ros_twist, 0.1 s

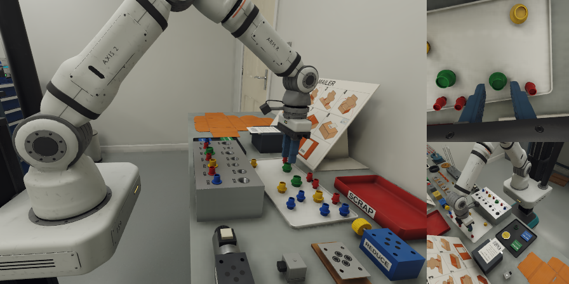R 629 117 854, 0 0 -100, -4 100 0, 34. Base. Camera 350 -456 1114, 8 94 -34, 100 -8 1

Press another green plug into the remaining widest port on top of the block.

twist: {linear: {x: 0.000, y: 0.000, z: -0.062}, angular: {x: 0.00, y: 0.00, z: 0.00}}
gripper: {position: 0.034}
cmd_vel: {linear: {x: 0.000, y: 0.000}, angular: {z: 0.00}}
